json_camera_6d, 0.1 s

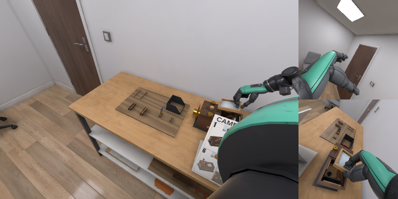R 473 30 657, -3 79 61, -79 -39 47, 3, tips 16 37 125, 24 54 126, 7 55 125, -10 43 56, -22 41 51. L -586 -24 0, 27 -52 81, 84 53 6, 96, tips 15 12 123, 21 -106 124, 4 -106 125, -13 -107 122, -28 -104 102. Base. Head -30 41. Camera 665, 0 -75 -66
{"right": {"position": [0.473, 0.030, 0.657], "rotation": [-0.609, 0.471, -0.638, -0.792, -0.391, 0.468], "gripper": 0.003, "thumb": [0.016, 0.037, 0.125], "index": [0.024, 0.054, 0.126], "middle": [0.007, 0.055, 0.125], "ring": [-0.010, 0.043, 0.056], "little": [-0.022, 0.041, 0.051]}, "left": {"position": [-0.586, -0.024, 0.000], "rotation": [0.463, -0.670, -0.581, 0.844, 0.534, 0.056], "gripper": 0.096, "thumb": [0.015, 0.012, 0.123], "index": [0.021, -0.106, 0.124], "middle": [0.004, -0.106, 0.125], "ring": [-0.013, -0.107, 0.122], "little": [-0.028, -0.104, 0.102]}, "base": [0.000, 0.000, 0.000], "head": [-0.520, 0.717]}

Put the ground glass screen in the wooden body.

{"right": {"position": [0.496, 0.053, 0.656], "rotation": [-0.512, 0.498, -0.700, -0.858, -0.328, 0.394], "gripper": 0.000, "thumb": [0.018, 0.051, 0.120], "index": [0.022, 0.046, 0.123], "middle": [0.006, 0.047, 0.122], "ring": [-0.010, 0.043, 0.056], "little": [-0.021, 0.041, 0.051]}, "left": {"position": [-0.586, -0.024, 0.000], "rotation": [0.463, -0.670, -0.581, 0.844, 0.534, 0.056], "gripper": 0.096, "thumb": [0.015, 0.012, 0.123], "index": [0.021, -0.106, 0.124], "middle": [0.004, -0.106, 0.125], "ring": [-0.013, -0.107, 0.122], "little": [-0.028, -0.104, 0.102]}, "base": [0.000, 0.000, 0.000], "head": [-0.517, 0.715]}
